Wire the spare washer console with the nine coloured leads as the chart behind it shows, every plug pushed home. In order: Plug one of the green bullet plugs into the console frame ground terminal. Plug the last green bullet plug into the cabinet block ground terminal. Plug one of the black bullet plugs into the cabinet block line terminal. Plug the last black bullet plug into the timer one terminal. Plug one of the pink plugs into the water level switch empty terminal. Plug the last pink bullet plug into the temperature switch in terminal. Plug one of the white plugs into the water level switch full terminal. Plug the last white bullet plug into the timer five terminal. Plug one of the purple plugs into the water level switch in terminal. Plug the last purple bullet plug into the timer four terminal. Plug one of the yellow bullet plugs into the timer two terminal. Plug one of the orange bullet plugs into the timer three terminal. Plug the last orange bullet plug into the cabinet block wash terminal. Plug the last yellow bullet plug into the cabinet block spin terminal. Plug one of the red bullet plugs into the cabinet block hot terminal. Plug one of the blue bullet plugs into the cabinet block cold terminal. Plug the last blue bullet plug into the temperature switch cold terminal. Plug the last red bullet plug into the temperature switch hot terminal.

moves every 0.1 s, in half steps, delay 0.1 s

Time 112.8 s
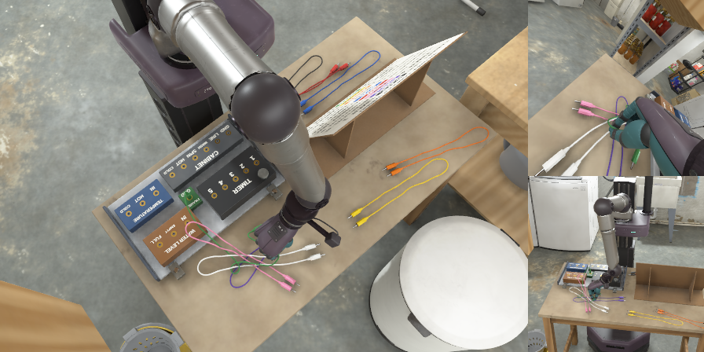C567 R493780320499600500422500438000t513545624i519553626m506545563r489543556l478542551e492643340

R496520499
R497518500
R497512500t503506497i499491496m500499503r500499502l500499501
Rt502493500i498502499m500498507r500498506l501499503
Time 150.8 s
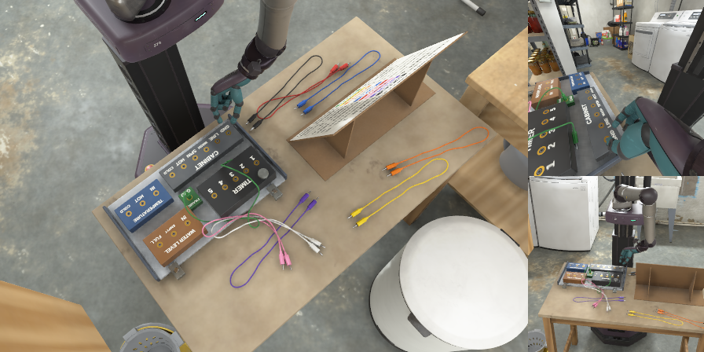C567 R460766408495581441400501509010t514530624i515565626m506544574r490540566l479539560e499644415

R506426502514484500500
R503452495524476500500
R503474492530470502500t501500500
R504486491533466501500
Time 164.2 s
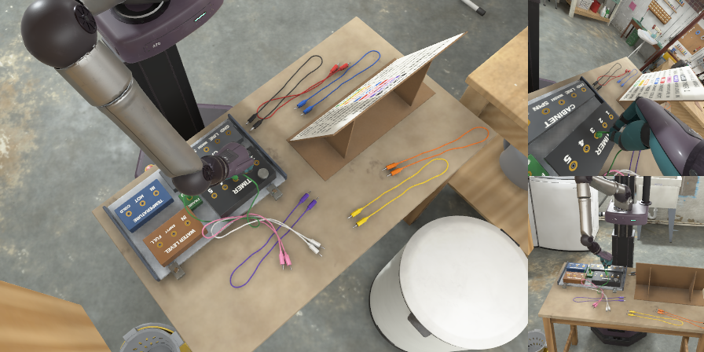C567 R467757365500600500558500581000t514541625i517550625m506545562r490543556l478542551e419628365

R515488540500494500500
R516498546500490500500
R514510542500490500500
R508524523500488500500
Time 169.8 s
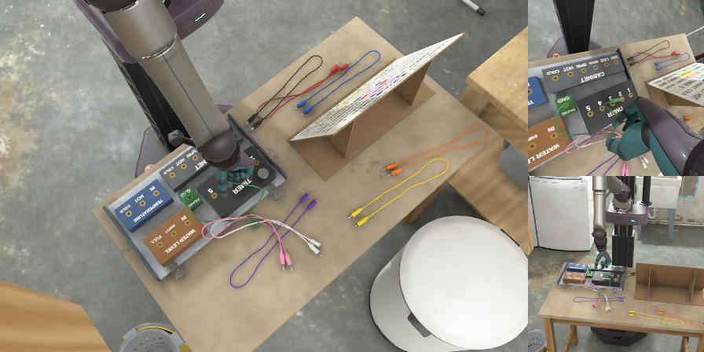C567 R464754352487585448528553580011t515528624i515565625m506543574r490540566l479540559e441614377

R502504484455484495500
R503504485457482492500
R505504486458478490500
R505504486460476487500e548518512
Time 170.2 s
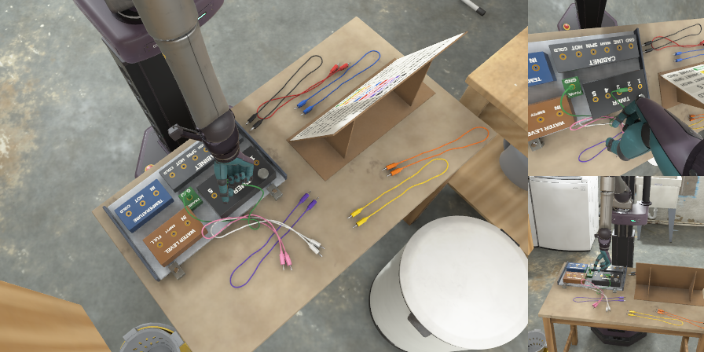C567 R465755348496569428523571566011t515529624i515565625m506543574r490540566l479540559e452613383

R506504487463472483500e533524499
R507504490468470480500e511528481
R512504494472468478500e495532469
R513504499476466475500e476534458
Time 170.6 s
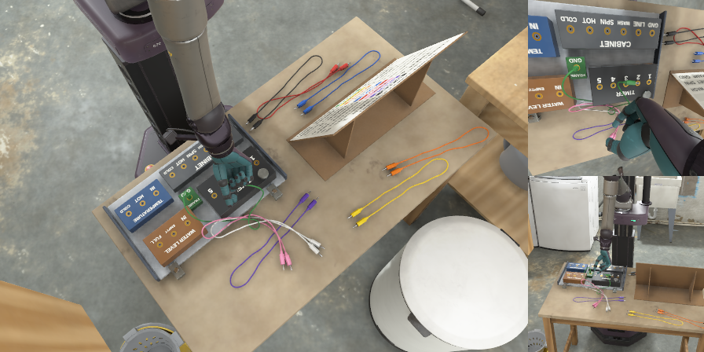C567 R468755345514552416521581554011t515528624i515565625m506543574r490540566l479540559e458616384

R514504500481464474500
R514502505487462474500
R513500506491460474500
R512500511499458474500
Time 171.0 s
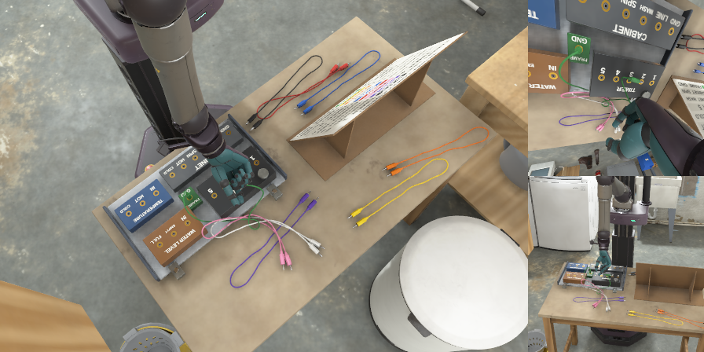C567 R471755346538540417522584550011t515528624i515565625m506543574r490540566l479540559e453621376

R512500514503456478500
R512500518509456480500
R511500520513456482500
R507500522518458486500
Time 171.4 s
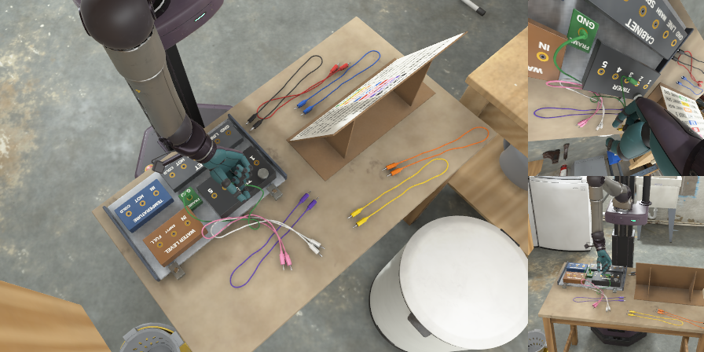C567 R475755348562535430520580557011t515528624i515565625m506543574r490540566l479540559e441625369

R504502522523458489500
R501502526526458494500
R499504526528460498500
R496504527530462502500
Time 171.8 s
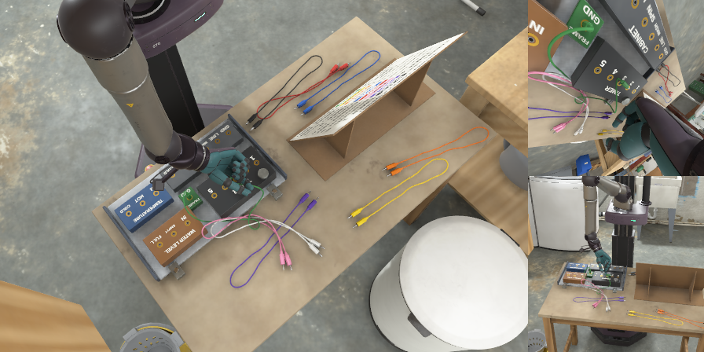C567 R476755353579538452509571570011t515528624i515565625m506543574r490540566l479540559e433626367

R493504527533462506500
R490502527532464510500
R489502526532466513500
R487502525532468518500
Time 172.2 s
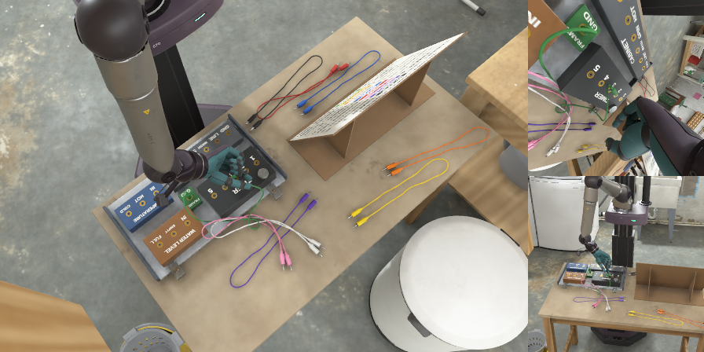C567 R475756358585547477491556582011t515529624i515565625m506543574r490540566l479540559e438628367

R487502525532470520500
R485502524531472525500
R484500523532474528500
R483500520531476529500
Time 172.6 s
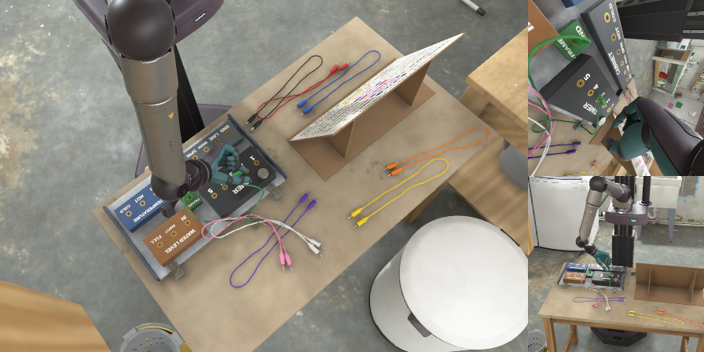C567 R473757363581559502470538588011t515528624i515565625m506543574r490540566l479540559e448631368

R483500517528478532500
R483500517526480533500
R481500516523480536500
R482500514520484534500
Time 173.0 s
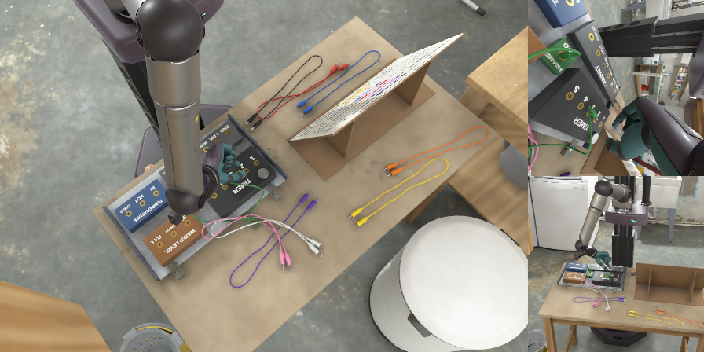C567 R470758367567571522454516587011t515528624i515565625m506543574r490540566l479540559e457635370

R484500513515486530500
R489500509511492520500
R494500505505496511500
hold
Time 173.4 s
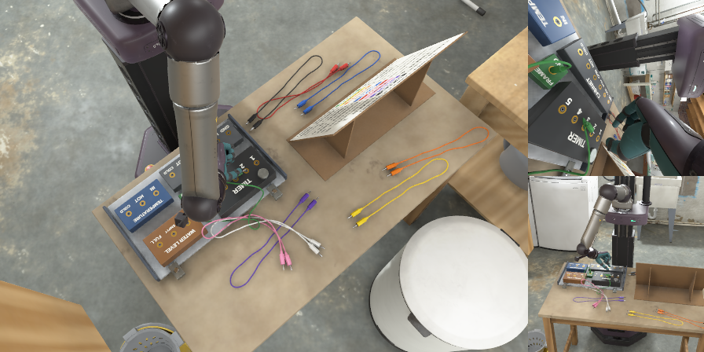C567 R467758369553578533447501584011t515528624i515565625m506543574r490540566l479540559e464639372

hold
hold
R497512500506500492500
R496524499514500483500
R494534498521500478500
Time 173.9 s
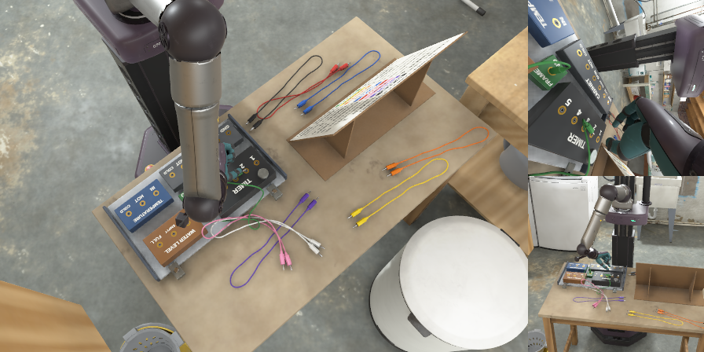C567 R467759369553578534446500584011t515528624i515565625m506543574r490540566l479540559e464640372

R492536497523500475500
R494536498524500473500
R494538501523500475500
R496542499516500482500
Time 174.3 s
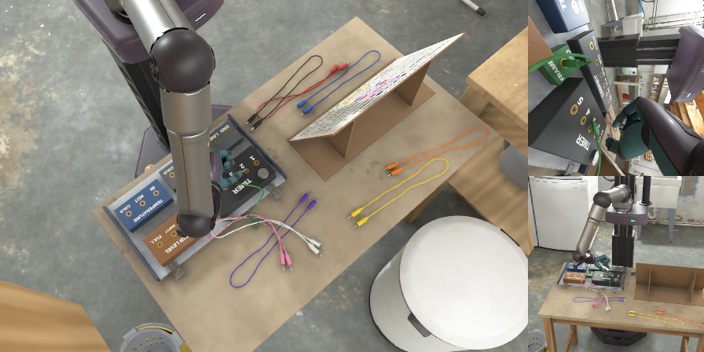C567 R467764369562565543446496584011t515528624i515565625m506543574r490540566l479540559e458651365

R497544500
R499540502502500497500
R500534503
R499524502
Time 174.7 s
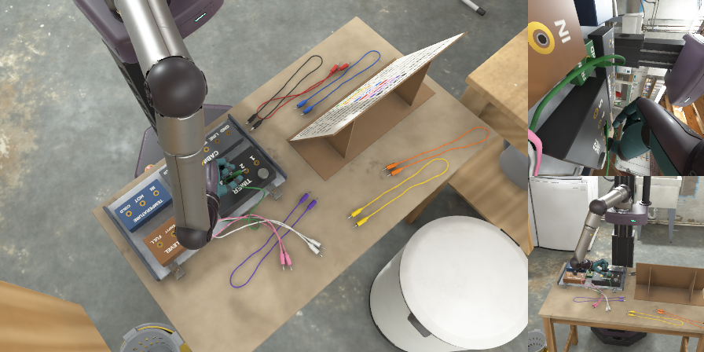C567 R466771369567557548445495584011t515528624i515565625m506543574r490540566l479540559e454662362

R499516502
R499512502
Rt503505500i500495500
hold
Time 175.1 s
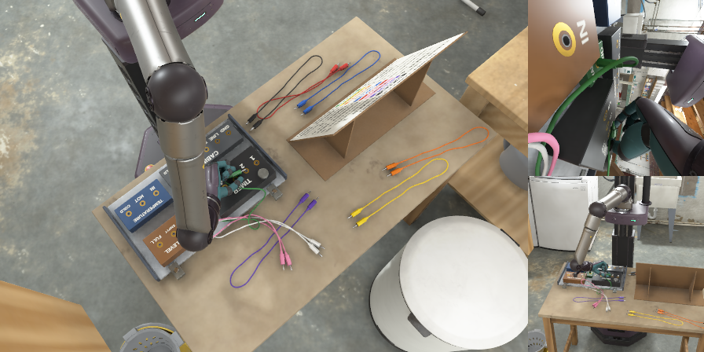C567 R466774369567556548445494584010t512529624i515565625m506543574r490540566l479540559e453665361

hold
Rt503505500i501493499
Rt503505500i501492499
Rt503505500
